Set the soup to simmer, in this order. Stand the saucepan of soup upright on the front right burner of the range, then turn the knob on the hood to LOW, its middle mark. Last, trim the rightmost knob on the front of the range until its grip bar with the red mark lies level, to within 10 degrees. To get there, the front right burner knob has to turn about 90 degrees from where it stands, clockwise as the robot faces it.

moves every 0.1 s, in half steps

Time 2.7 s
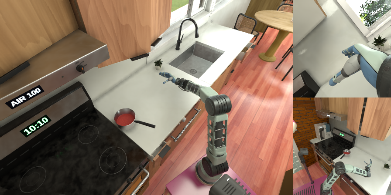C549 R529717490403499475476474594081t513490603i518589604m503590605r489590602l476588586e599679386

R501496497
Re492500498
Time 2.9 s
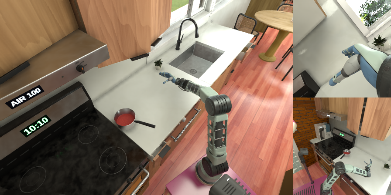C549 R529717490403499475476474594081t513490603i518589604m503590605r489590602l476588586e599679386

R501498497e477502497
Re468502495
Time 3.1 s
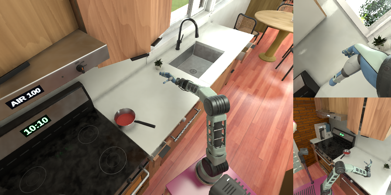C549 R529717490403500475476475594081t513490603i518589604m503590605r489590602l476588586e597679386

Re467504493
Re466504492
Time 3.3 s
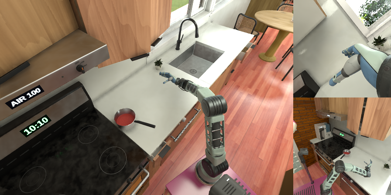C549 R529717490403500475476475594081t513490603i518589604m503590605r489590602l476588586e593679385

Re464504493
Re462506494
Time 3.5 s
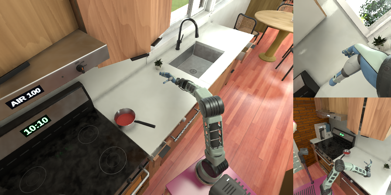C549 R529717490403500475476474594081t513490603i518589604m503590605r489590602l476588586e589680384

Re462508494
Re460508495
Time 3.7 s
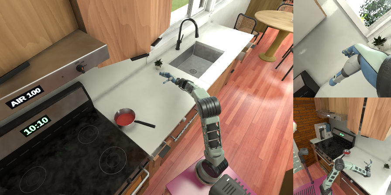C549 R529717490403500475476475594081t513490603i518589604m503590605r489590602l476588586e585681384

Re460510495
Re458512494
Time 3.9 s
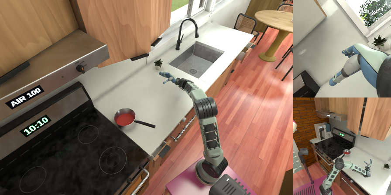C549 R529717489403500475476475594081t513490603i518589604m503590605r489590602l476588586e581681383

R497498495499502498500t500507501i500493501m500492500r500493500l500495503e465508490
R494496485498504497500t500512501i500488501m500488500r500488500l500491504e486496478
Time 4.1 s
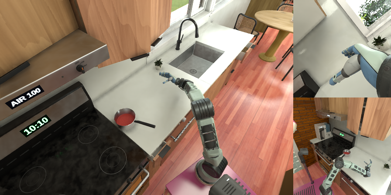C549 R528717489403500476477475594079t513493604i518584605m503585605r490586602l476585587e577682382

R488498475495510491500t500507501i500488501m500488500r500488500l500491504
R480498461490514487500t500505500i500496500m500495500r500495500l500498501
